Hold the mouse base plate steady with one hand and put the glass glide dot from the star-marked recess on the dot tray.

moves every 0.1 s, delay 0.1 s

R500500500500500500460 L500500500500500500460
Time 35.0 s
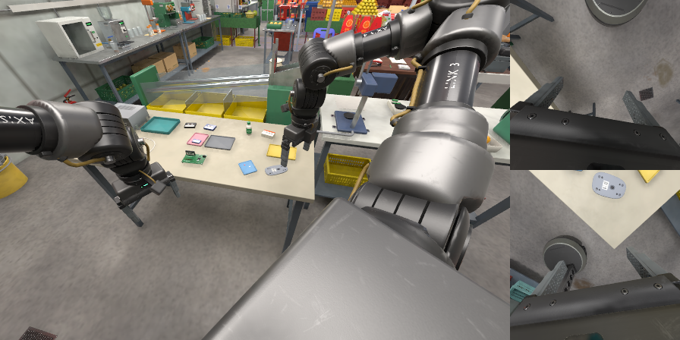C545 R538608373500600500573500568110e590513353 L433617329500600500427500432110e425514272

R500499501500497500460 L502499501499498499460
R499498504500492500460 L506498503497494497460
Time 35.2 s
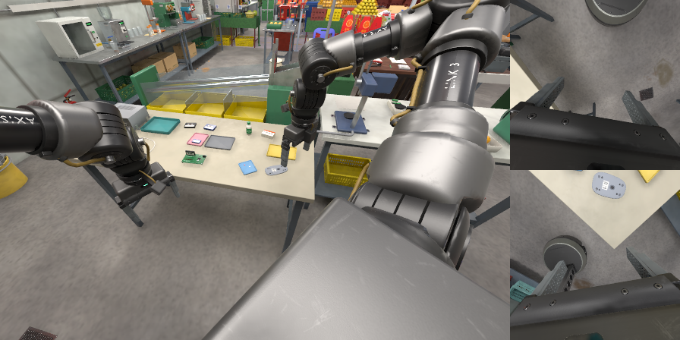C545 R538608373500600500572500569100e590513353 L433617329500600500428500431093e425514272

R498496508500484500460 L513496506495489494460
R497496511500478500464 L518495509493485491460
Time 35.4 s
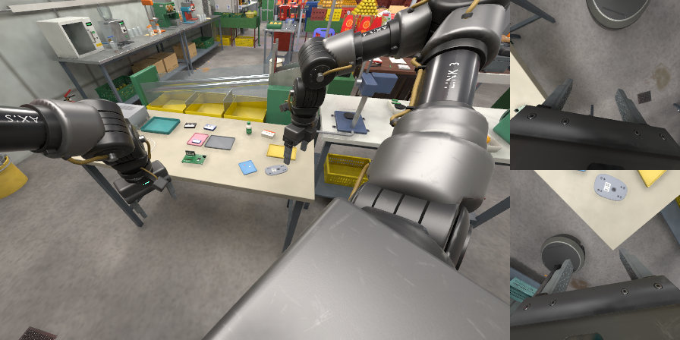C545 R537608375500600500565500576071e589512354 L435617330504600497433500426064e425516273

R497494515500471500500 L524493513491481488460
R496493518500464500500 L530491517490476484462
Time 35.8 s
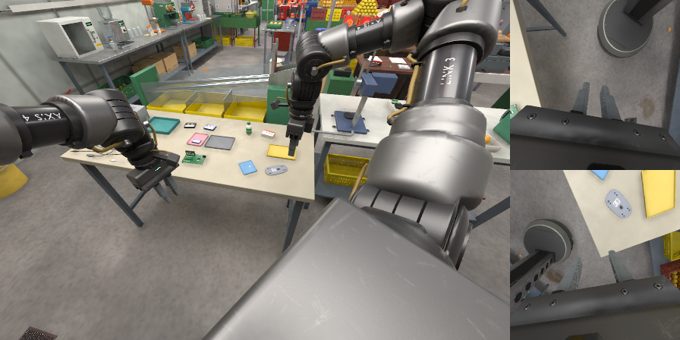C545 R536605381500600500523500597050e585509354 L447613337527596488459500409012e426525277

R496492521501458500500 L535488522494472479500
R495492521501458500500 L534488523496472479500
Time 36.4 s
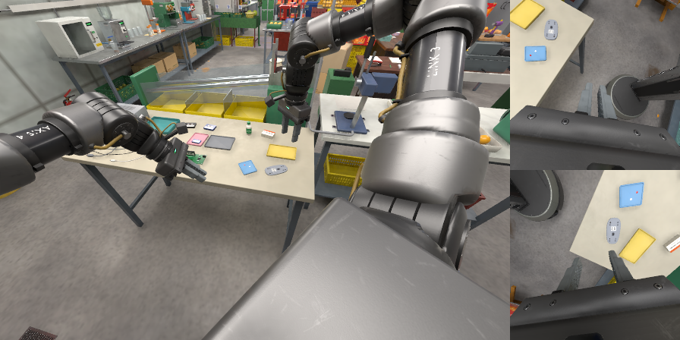C545 R534600394500600499440500580050e575503355 L468606351567573512518500402012e412543276

R496492521501458500500 L531485528508472479500
R496492521500458500500 L530484529510471480500
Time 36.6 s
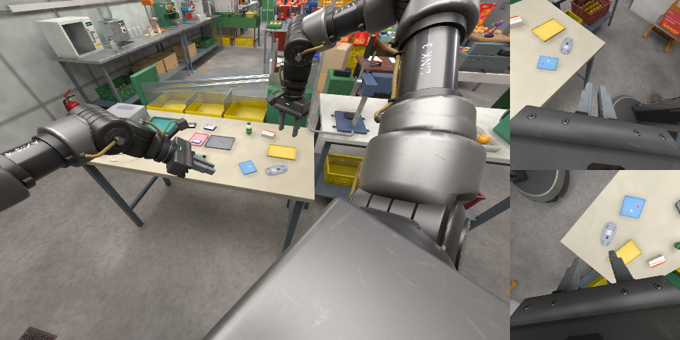C545 R533599398500600500424500564050e573502355 L473604355572565524532499405012e409547275

R496492520500459500500 L529484527511472481500
R496492519500462500500 L525485525512473483500
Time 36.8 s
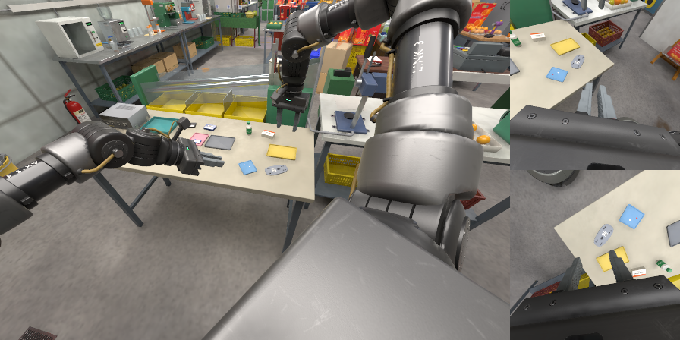C545 R532597403500600499406500533050e566500355 L480600362573550546554499416012e403561272

R497493516501467500500e489501503 L521486522512476486500
R498494514501471500500e492503504 L519487519512479489500
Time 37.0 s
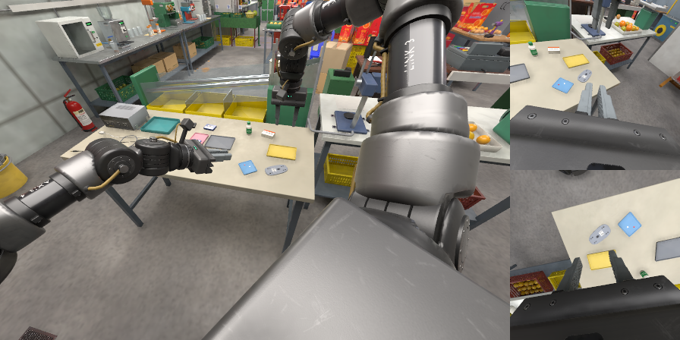C545 R531596406500600499401500515050e564500355 L484598366570541558564499424012e403566271

R499496512500475500500e493503504 L516489516511483491500
R499496511500479500500e493502503 L514491513509486493500
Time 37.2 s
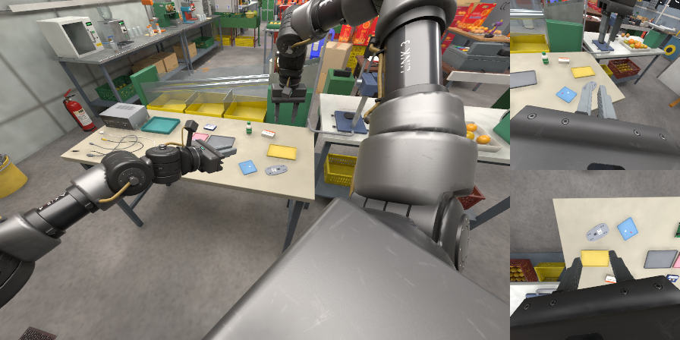C545 R531595409500600500400500491050e562501357 L488596371562530572576500435012e405576271

R498497508500484500500e496503503 L509493509507489495500
R498497505500489500500 L506495506506491496500e510519500
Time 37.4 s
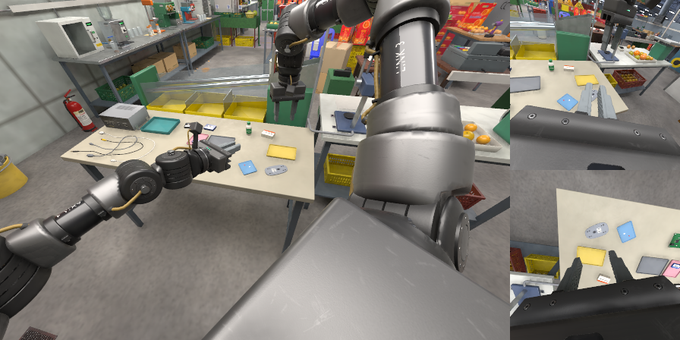C545 R530594411500600500402500479050e561501357 L490594373557524579581500441012e407580271

R499498503500493500500 L504497503504494498500e507513500
L503499501e504507500
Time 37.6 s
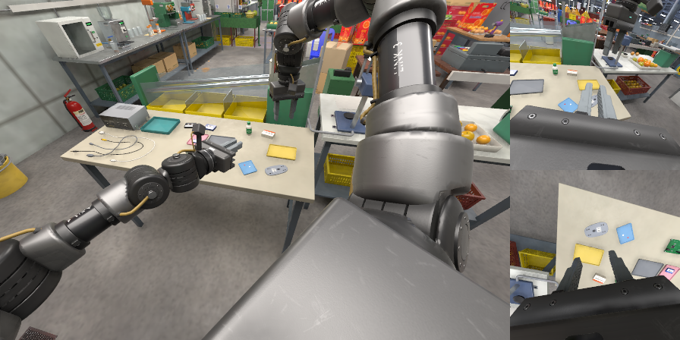C545 R530593412500600500404500473050e560501357 L491594374554520582584500445012e409583271

hold
L500500500
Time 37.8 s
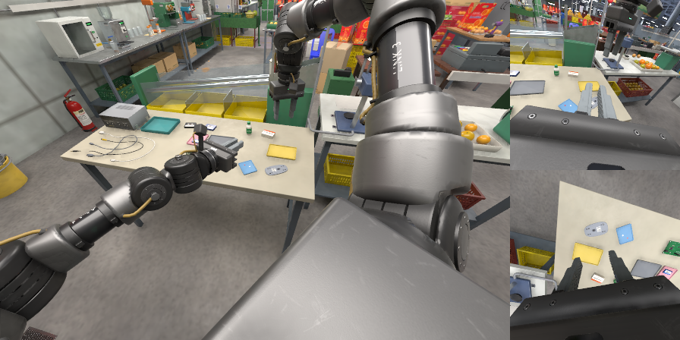C545 R530593412500600500404500473050e560501357 L491593374553520582584500446012e409583271

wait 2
R500502500 L500502499
R500507500e501507500 L500507499e500508500
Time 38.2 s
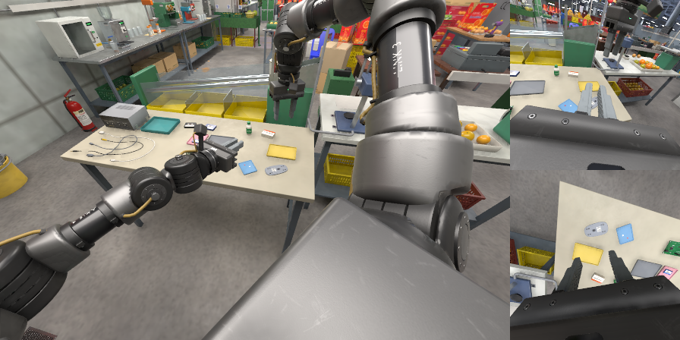C545 R530594412500600500404500473050e560501358 L491593374553520582584500446012e409583271

R500513500e501513499 L500513500e500514500
R500518500e501519499 L499518500e500519500
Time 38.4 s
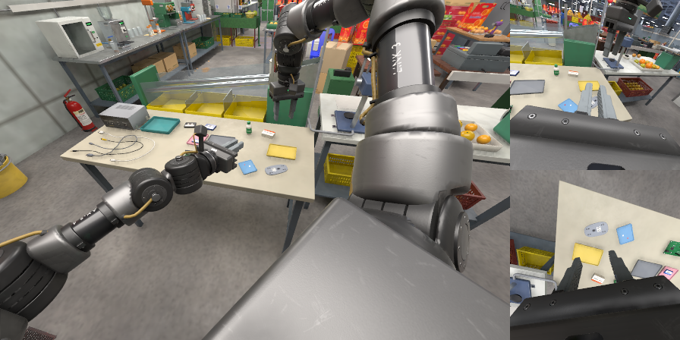C545 R530594412500600500404500473050e560502358 L491594374553520582584500446012e409583271

R499522500e501521500 L500522500e500521500
R500526499e501523501 L500526500e501524499
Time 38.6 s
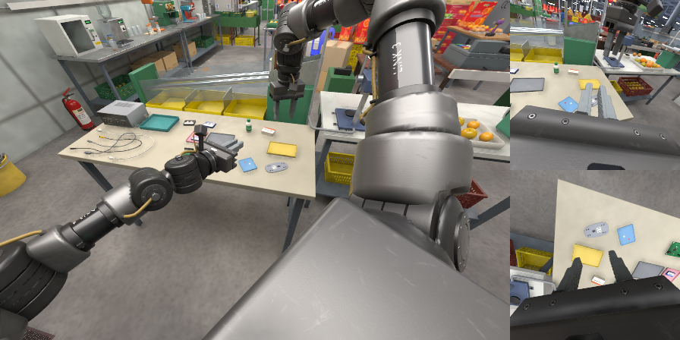C545 R530594412500600500404500473050e560502358 L491594374553520582584500446012e409583271

R500525499e501523501 L500525500e501524499
R500523500e501522500 L500523500e500523500
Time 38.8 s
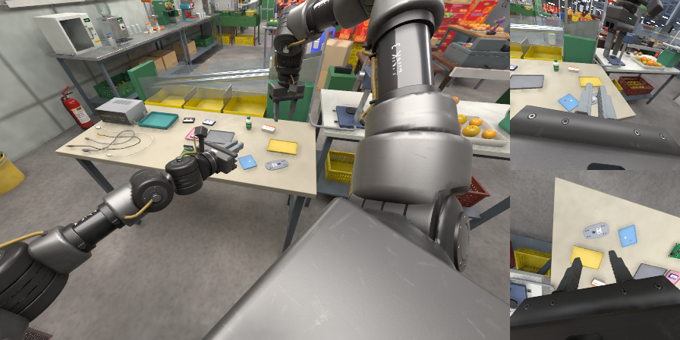C545 R530595412500600500404500473050e560501358 L491595374553520582584500446012e410583271

R499520501e500521499 L500520500e500521500
R500521500e500521499 L500521499e500522500
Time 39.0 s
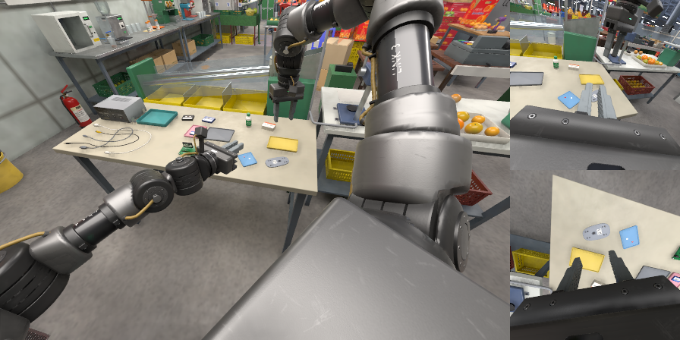C545 R530595412500600500404500473050e560502358 L491595374553520582584500446012e410584271

R500522499e501522500 L500522499e500522500
R500521499e501521500 L500522500e500521500
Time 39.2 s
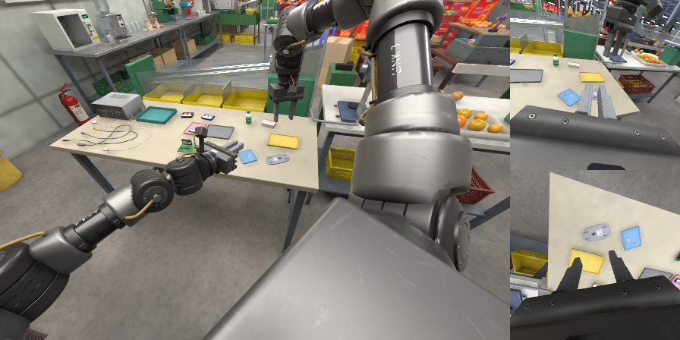C545 R530595412500600500404500473050e560502358 L491595374553520582584500446012e410584271

R500520500e500520499 L500521500e500521500
R500521500e500521499 L500521500e500522500
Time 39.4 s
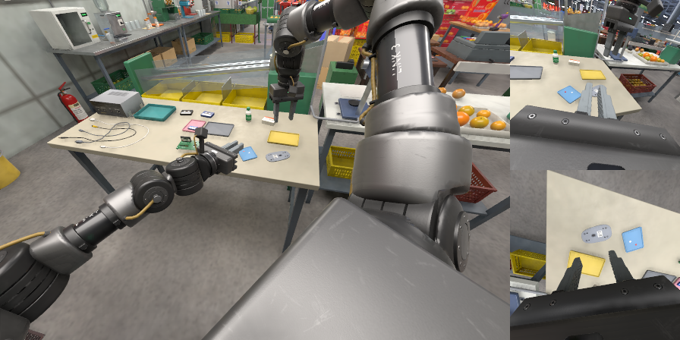C545 R530595412500600500404500473050e560501358 L491595374553520582584500446012e410583271

R500521500e500522499 L499521499e499522500
R500522500e501523500 L499521500e499522500
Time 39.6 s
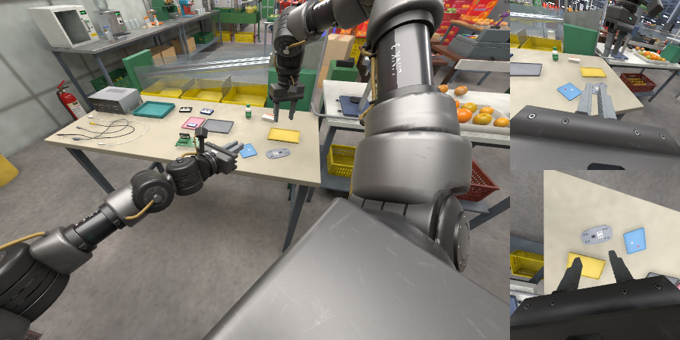C545 R530595412500600500404500473050e560502358 L491595374553520582584500446012e410584271

R500522500e501523500 L500522500e500523500
R500524500e501523500 L501524500e500523500
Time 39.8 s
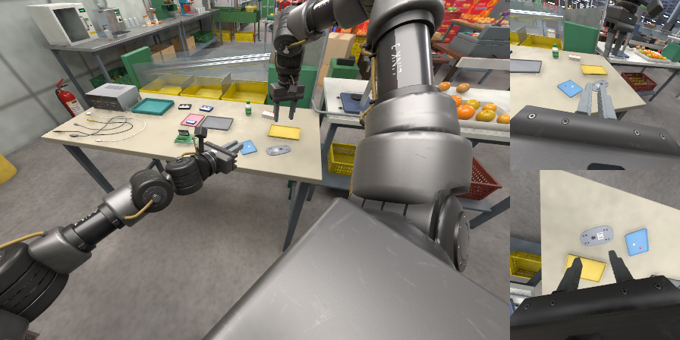C545 R530595412500600500404500473050e560501358 L491595374553520582584500446012e410583271

R500522500e500521499 L500522499e500522500
R500521499e500521499 L500521499e500521500
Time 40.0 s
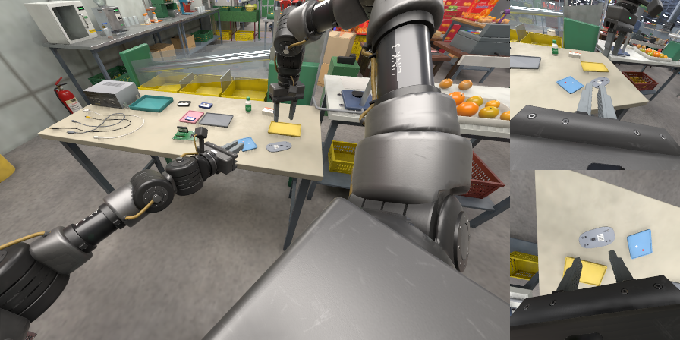C545 R530596412500600500404500473050e560502358 L491595374553520582584500445012e410584271

R499520499e501521499 L499520500e500522500
R499521500e501522500 L500521500e500522500
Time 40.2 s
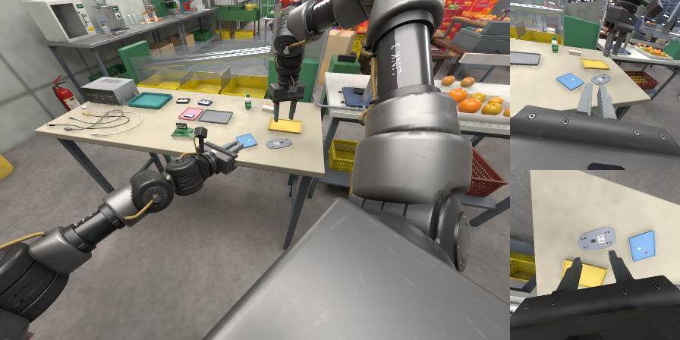C545 R530595412500600500404500473050e560501358 L491595374553520582584500446012e410583271

R500521500e500521500 L500521500e500521500
R500521500e500521500 L500522500e500521500
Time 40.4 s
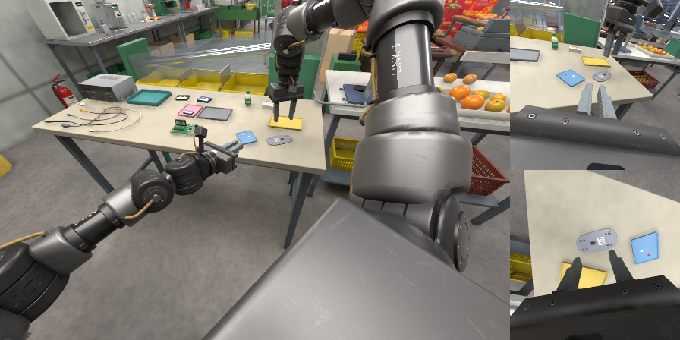C545 R530595412500600500404500473050e560502358 L491595374553520582584500446012e410584271

R500521500e501521499 L500521499e500521500
R500521500e501521499 L500520499e500521500
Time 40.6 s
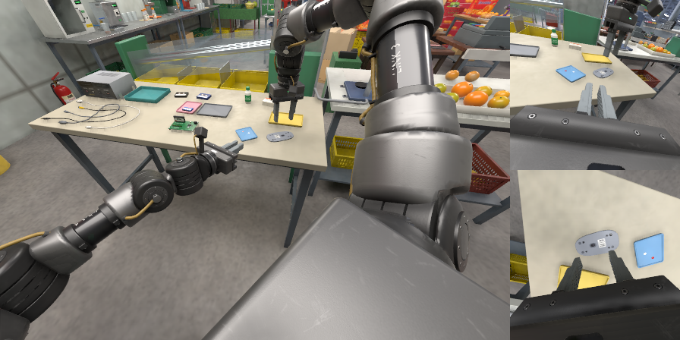C545 R530595412500600500404500473050e560502358 L491595374553520582584500446012e410584271

R500520500e501520499 L500519500e500520500
R500516500e500518498 L500517500e500518501
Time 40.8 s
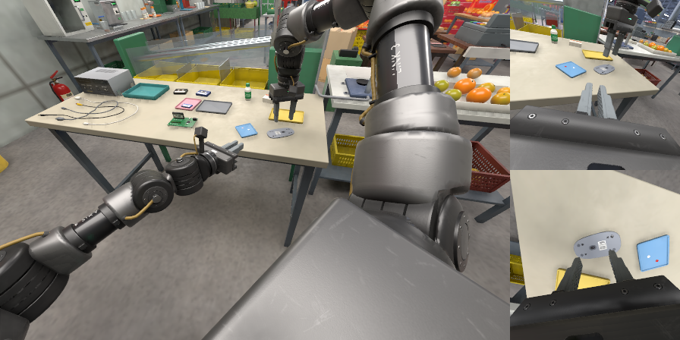C545 R530595412500600500404500473050e560501358 L491595374553520582584500446012e410583271

R500511500e500515497 L500512500e499515501
R500506499e500509498 L500506499
